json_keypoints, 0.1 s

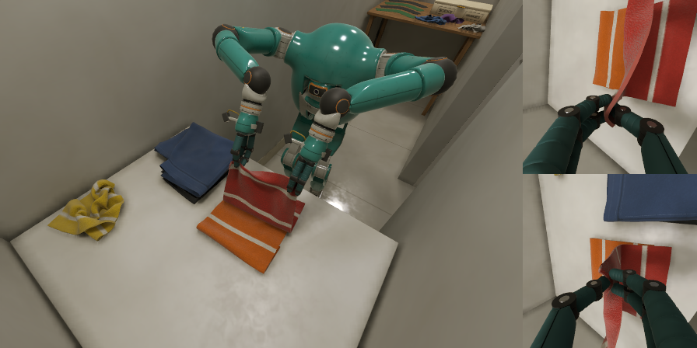R 710 -72 969, 54 3 -84, -84 -4 -54, 0, tips 0 -8 146, 12 7 146, -12 8 146. L 727 119 980, 54 -9 -84, -84 -4 -53, 0, tips 0 4 146, 12 -5 147, -12 -3 146. Base. Camera 1116 213 1490, -58 -29 -76, -47 88 2
{"right": {"points": [644.8, -75.1, 1070.3, 718.1, -71.3, 974.8, 701.3, -72.2, 964.0], "thumb": [0.0, -7.7, 145.5], "index": [11.5, 7.0, 146.0], "middle": [-11.5, 8.1, 146.3]}, "left": {"points": [662.9, 129.9, 1081.1, 718.7, 118.7, 975.0, 735.6, 119.6, 985.6], "thumb": [0.0, 4.4, 145.8], "index": [11.5, -5.1, 147.5], "middle": [-11.5, -2.6, 146.3]}, "base": [0.0, 0.0, 0.000]}

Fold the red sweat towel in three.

{"right": {"points": [627.6, -75.0, 1057.7, 703.4, -71.6, 964.2, 686.9, -72.5, 952.9], "thumb": [0.0, 21.1, 127.4], "index": [11.5, -14.0, 134.8], "middle": [-11.5, -12.9, 135.6]}, "left": {"points": [645.6, 128.0, 1068.8, 703.8, 117.6, 963.9, 720.5, 118.4, 975.0], "thumb": [0.0, -24.0, 126.4], "index": [11.5, 19.0, 133.5], "middle": [-11.5, 19.5, 133.9]}, "base": [0.2, 0.0, 0.000]}
